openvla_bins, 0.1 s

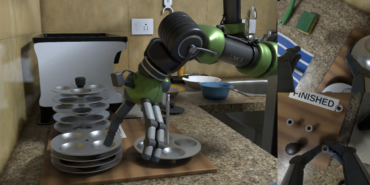R 42 75 1070, -28 96 1, -58 -18 80, 6, tips 0 -12 143, 12 11 145, -12 12 146. L -20 104 604, -25 95 -16, -64 -4 77, 120, tips 0 69 145, 12 -68 147, -12 -68 147. Camera 1188, 0 -98 -22

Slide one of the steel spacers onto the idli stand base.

128 121 126 128 128 128 0 128 128 128 128 128 128 128 128 128 128 128 128 128 128 128 243 128 128 128 128 128 128 128 128 128
